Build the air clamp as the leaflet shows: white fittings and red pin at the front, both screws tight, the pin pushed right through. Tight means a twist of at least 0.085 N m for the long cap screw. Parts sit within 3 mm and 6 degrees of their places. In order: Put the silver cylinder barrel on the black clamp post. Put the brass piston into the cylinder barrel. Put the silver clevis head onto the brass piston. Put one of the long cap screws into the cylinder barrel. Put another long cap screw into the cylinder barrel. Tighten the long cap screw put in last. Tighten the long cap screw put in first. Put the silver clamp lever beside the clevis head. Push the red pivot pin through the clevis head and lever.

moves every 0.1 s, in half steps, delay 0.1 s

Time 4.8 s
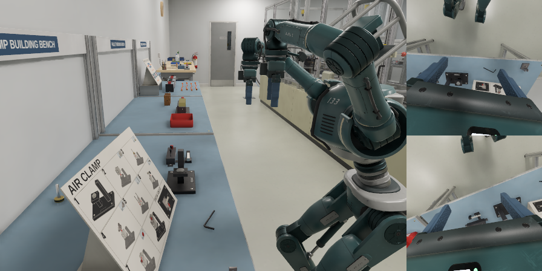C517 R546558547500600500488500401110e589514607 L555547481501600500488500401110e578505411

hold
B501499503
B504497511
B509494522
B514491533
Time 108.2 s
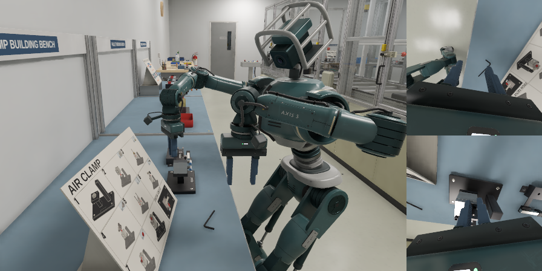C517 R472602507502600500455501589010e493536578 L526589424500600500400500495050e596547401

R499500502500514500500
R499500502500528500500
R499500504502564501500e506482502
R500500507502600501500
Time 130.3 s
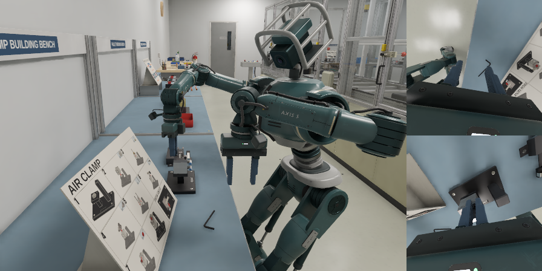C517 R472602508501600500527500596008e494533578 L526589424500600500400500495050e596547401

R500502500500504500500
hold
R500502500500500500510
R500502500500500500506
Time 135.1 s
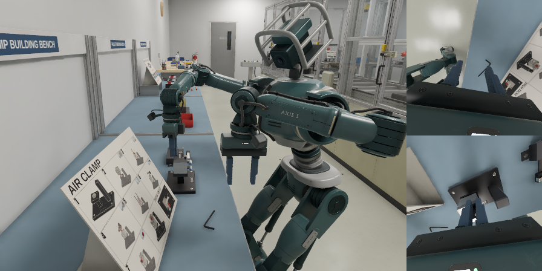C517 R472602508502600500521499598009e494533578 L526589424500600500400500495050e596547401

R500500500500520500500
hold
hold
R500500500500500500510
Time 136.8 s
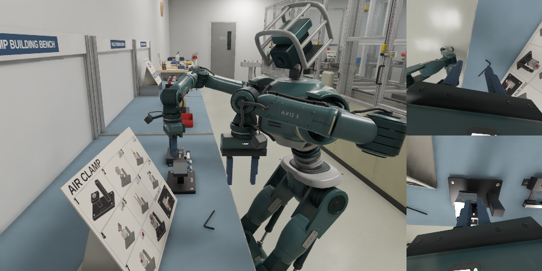C517 R472602507501600500467500594014e493536578 L526589424500600500400500495050e596547401

R500500500500502500500
R499500502500508500500
R499500502500518500500
R498500503500544500500
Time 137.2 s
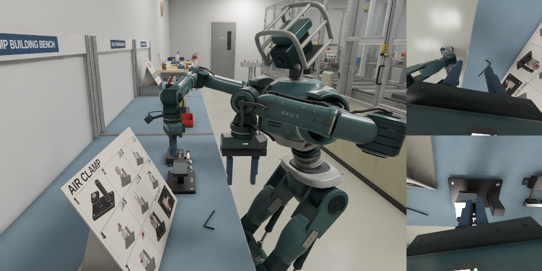C517 R472602507501600500470500596009e493536578 L526589424500600500400500495050e596547401

R499500504500572500500
R499500504503586499500e507482497
R501500506503582499500
R501500503502552501500
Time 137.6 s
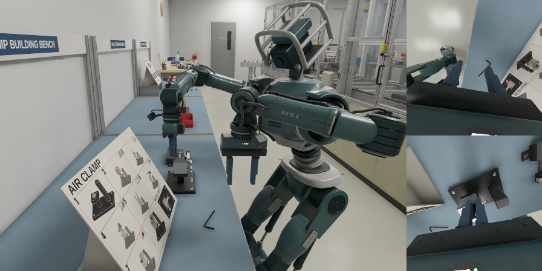C517 R472602508502600500521500598009e494534578 L526589424500600500400500495050e596547401

R500500500500520500500
hold
hold
R500502500500500500513
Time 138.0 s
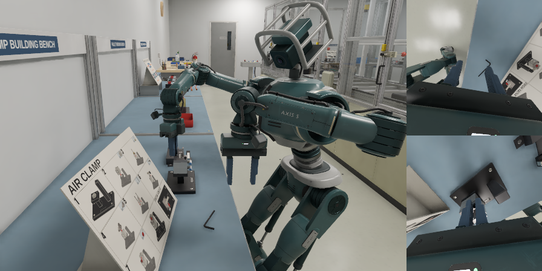C517 R472602508501600500536499593008e494532578 L526589424500600500400500495050e596547401

hold
R500502500
hold
R500480500
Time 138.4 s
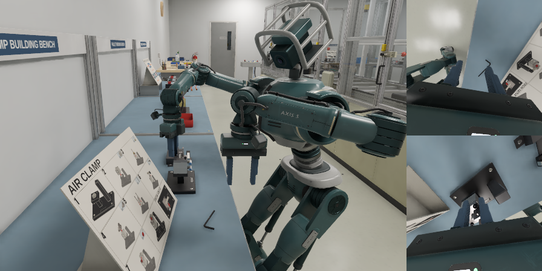C517 R472602508502600500536499593021e494532578 L526589424500600500400500495050e596547401

R500448500
R501438498500476500500
R503456499500434500500
R504480498500404500500
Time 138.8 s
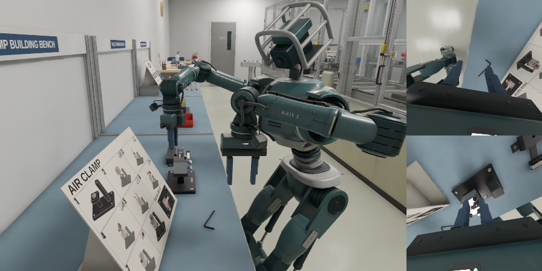C517 R472593508501600500524499597021e495529579 L526589424500600500400500495050e596547401

R505488496500394500500
R507492493500392500500
R510494492500392500500
R511498491500392500500e499508494
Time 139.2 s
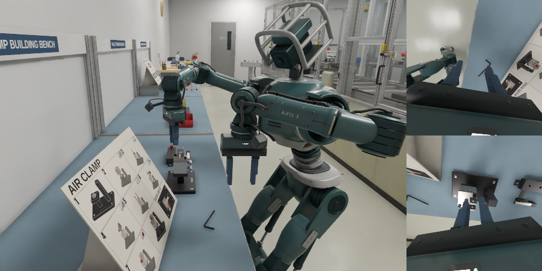C517 R474590507501600501449500586021e494531578 L526589424500600500400500495050e596547401

R511500491498392499500e499506494
R512500489498392499500
R513500492500392500500
R511500491500394500500
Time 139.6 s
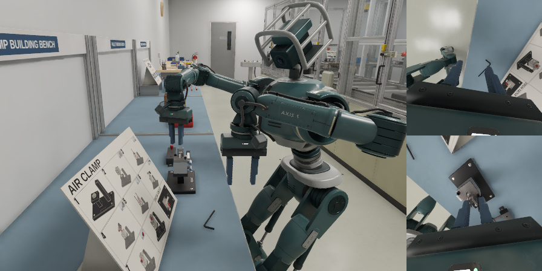C517 R476590505501600501403500525021e494533577 L526589424500600500400500495050e596547401

R511498491500392500500
R511500491498392499500
R512500489498392499500
R512500489500394500500
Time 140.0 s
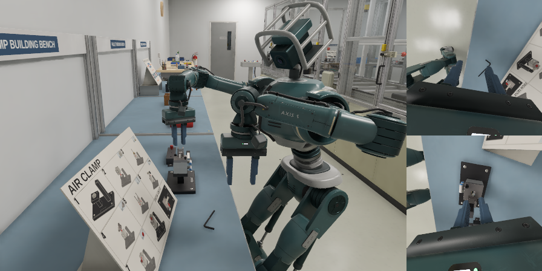C517 R478590503500600501414500449021e493536576 L526589424500600500400500495050e596547401

R512500489500394500500
R511500491500392500500e500506493
R513500492500392500500e500504493
R513500492500392500500e499508494
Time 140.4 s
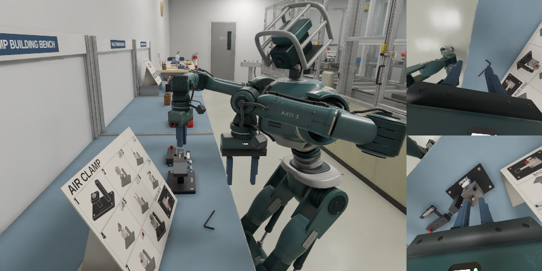C517 R481590501500600500475500403021e493538575 L526589424500600500400500495050e596547401

R511504491500392500500e498512492
R508508491500392500500e498512492
R507510493501392498500
R505514496501396498500
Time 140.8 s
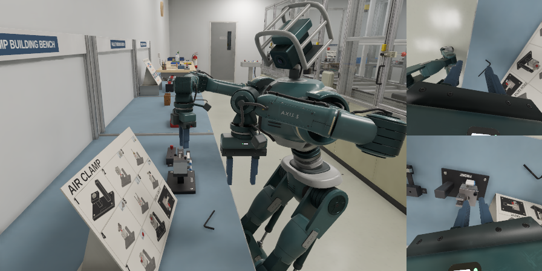C517 R483591499500600500551500414021e493540573 L526589424500600500400500495050e596547401

R501522498500404500500
R501534498500428500500
R500552500500464500500
R500548500
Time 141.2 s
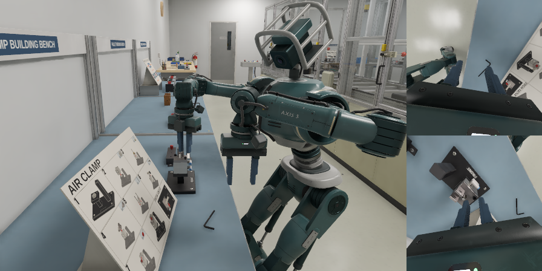C517 R484596498500600500591500458021e492545573 L526589424500600500400500495050e596547401

R499526502
hold
hold
hold
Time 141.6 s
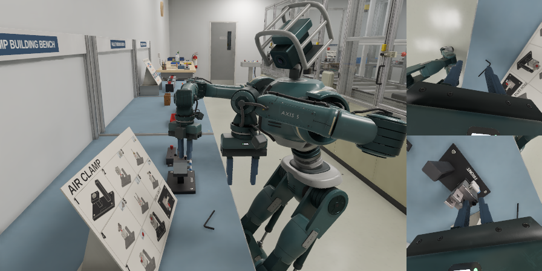C517 R484602498500600501592500460020e491548573 L526590424500600500400500495050e596547401

hold
R497500501500500500480
hold
hold
R500500500
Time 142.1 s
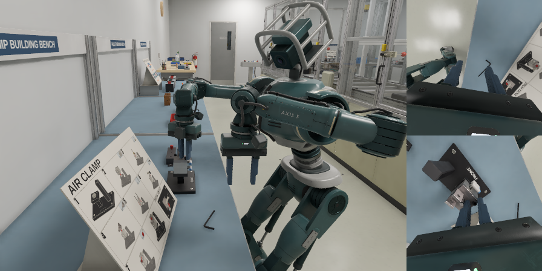C517 R484602498500600500591500460012e491548573 L526589424500600500400500495050e596547401

hold
hold
R497500501500526500500
R497500501499572502500
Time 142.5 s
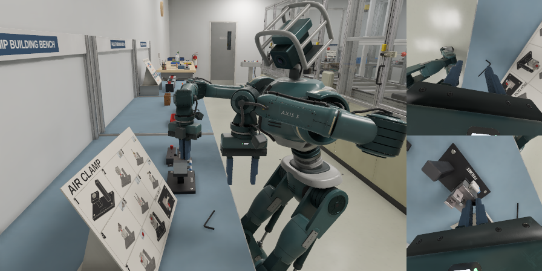C517 R484602498501600500591500458009e491548573 L526589424500600500400500495050e596547401

R497500501499608502500
R497500501500618500500
R498500499500620500500
R498500499500620500500e503484499
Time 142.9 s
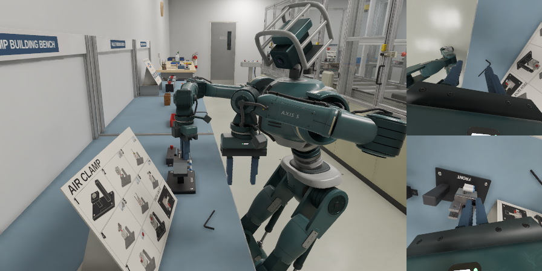C517 R484602498500600500538500408009e491547573 L526589424500600500400500495050e596547401

R498500499499620502500
R498500499499620502500
R498500499500620500500
R498500499500620500500
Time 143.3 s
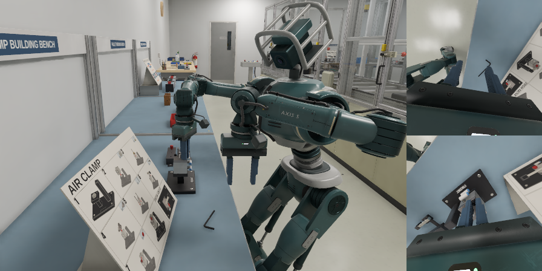C517 R484602499500600500454500411009e492545573 L526589424500600500400500495050e596547401

R498500499499620502500
R498500499499618502500
R498500499500620500500
R498500499500620500500
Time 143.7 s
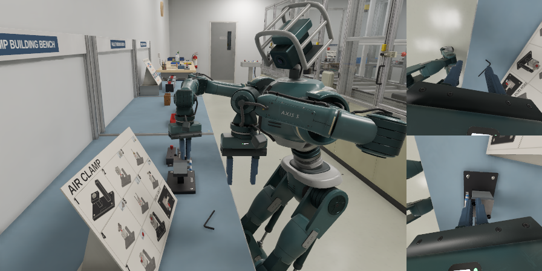C517 R484602499500600500403500477009e492543573 L526589424500600500400500495050e596547401

R497500498500620500500
R497500498502620501500e505482496
R497500498502620501500
R497500498499620502500
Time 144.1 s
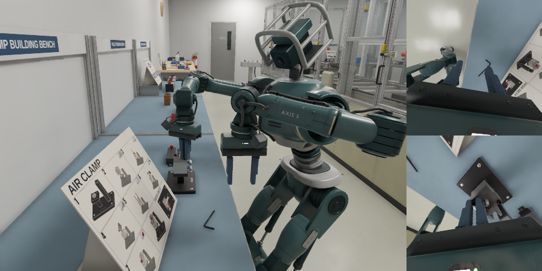C517 R484602499501600501420500559009e493541573 L526589424500600500400500495050e596547401

R497500498499620502500
R497502498499620502500
R497502498502620501500
R497502498502620501500e508480496
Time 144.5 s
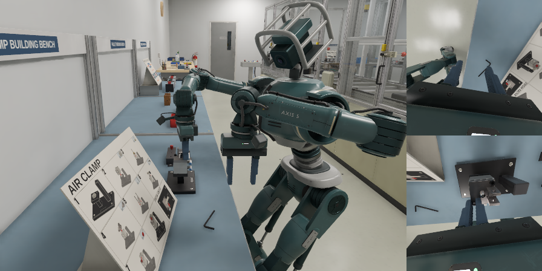C517 R484602498501600500493500600009e493538572 L526589424500600500400500495050e596547401

R497502498499618502500
R497502498499620502500
R497502498500620500500
R498502499500620500500
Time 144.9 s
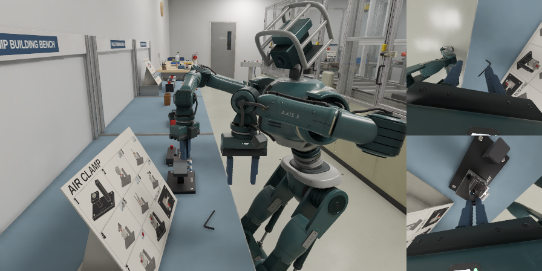C517 R484602498501600500571500570009e495534572 L526589424500600500400500495050e596547401

R498502499500594500500
R498502499500548500500
hold
hold
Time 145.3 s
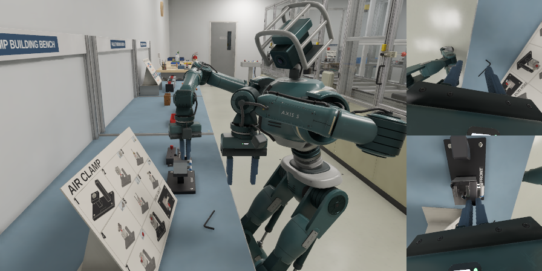C517 R484602498501600499597499524009e496531571 L526589424500600500400500495050e596547401

R498502499500500500510
R498502499500500500507
hold
hold
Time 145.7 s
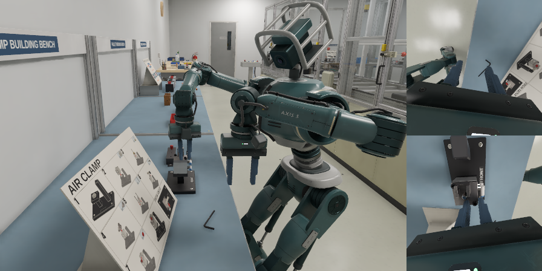C517 R484602498501600500597499523016e496531571 L526589424500600500400500495050e596547401

R500498500500492500500
R500498500500452500500
R500500500499408502500
R500500500499384502500e495512504
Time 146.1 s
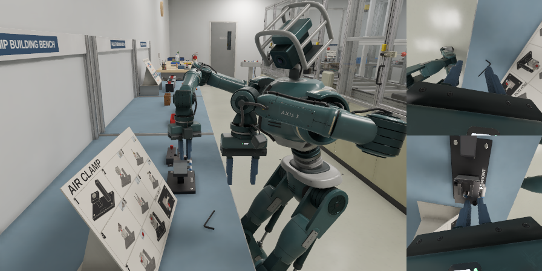C517 R484602498501600500589499545016e496532571 L526589424500600500400500495050e596547401

R500500500500382500500
R500500500502382501500
R499500502502382501500
R500500500500380500500
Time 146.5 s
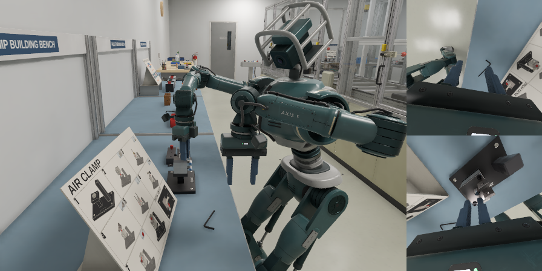C517 R484602498500600500524500597016e494535572 L526589424500600500400500495050e596547401

R500500500500380500500
R500500500500382500500
R500500500500382500500
R500500500500382500500
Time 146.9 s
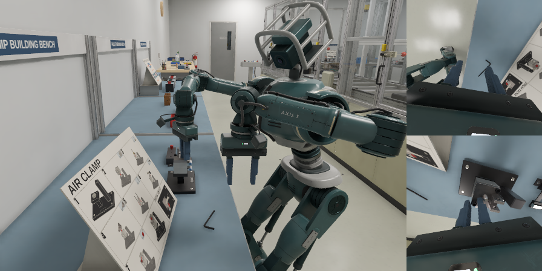C517 R484602498500600501441500581016e493539572 L526589424500600500400500495050e596547401

R500500500500382500500
R500500500500382500500
R500502500500382500500e499504502
R500502500500382500500
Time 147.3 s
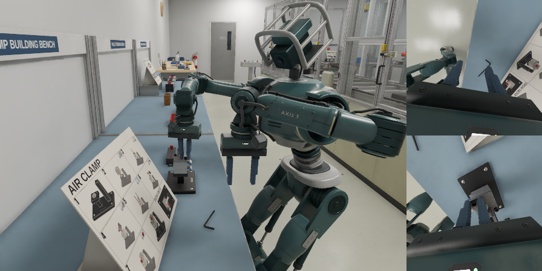C517 R484602498500600501400500508016e492542573 L526589424500600500400500495050e596547401

R500500500500380500500
R500500500500380500500
R500500500500382500500
R500500500500382500500
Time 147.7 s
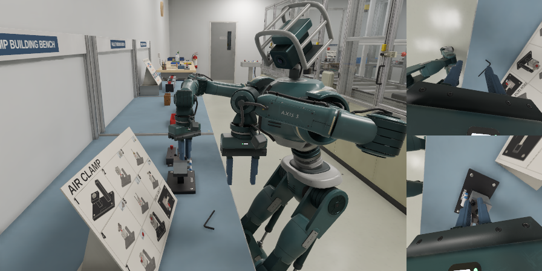C517 R484602498500600500429500429016e492544573 L526589424500600500400500495050e596547401

R500500500500382500500
R500500500500382500500
R500500500500380500500
R500500500502380501500
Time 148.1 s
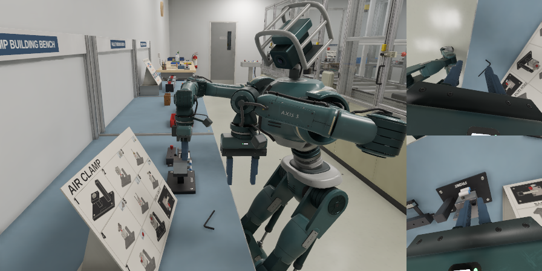C517 R484602498500600500508500400016e491546573 L526589424500600500400500495050e596547401

R500500500502390501500
R500500500500430500500
R500500500500472500500
hold
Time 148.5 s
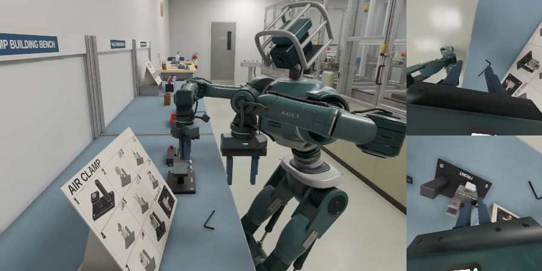C517 R484602498500600500566500425016e491548573 L526589424500600500400500495050e596547401

hold
R498500499500502500485
hold
hold
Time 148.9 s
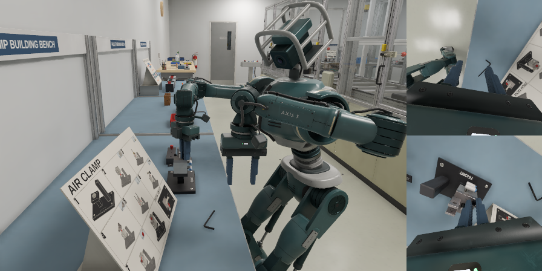C517 R484602498500600500566500425009e491548573 L526589424500600500400500495050e596547401

hold
R499500502500508500500
R499500502500548500500
R499500502500592500500e502486501
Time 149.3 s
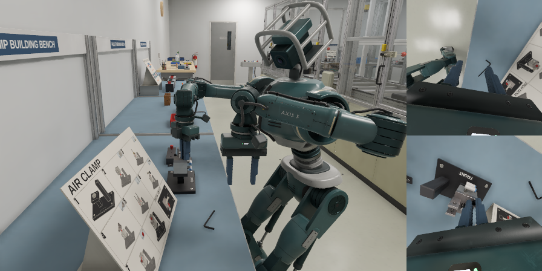C517 R484602498500600500561500421009e491548573 L526589424500600500400500495050e596547401

R500500500500616500500
R500500500500620500500
R500500500500620500500
R501500498500618500500
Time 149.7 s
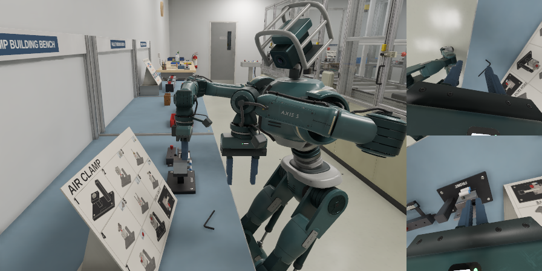C517 R484602499500600500483500401009e492546573 L526589424500600500400500495050e596547401

R501500498499620502500
R501500498499620502500
R499500497497620501500
R501500496497620501500
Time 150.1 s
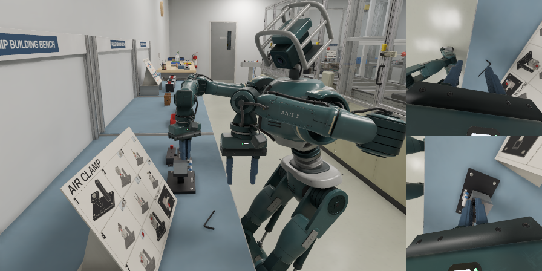C517 R484602499500600501414500449009e492544573 L526589424500600500400500495050e596547401

R501500496497620501500e504482498
R499500494499618502500
R498500496499620502500
R498500496499620502500
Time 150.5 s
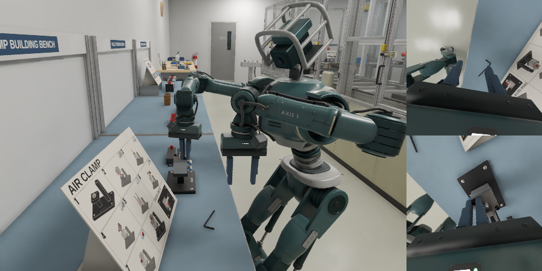C517 R484602499500600501406500534009e493541573 L526589425500600500400500495050e596547401

R498500496499620502500
R498500496499620502500
R498500496499620502500
R497500498499620502500
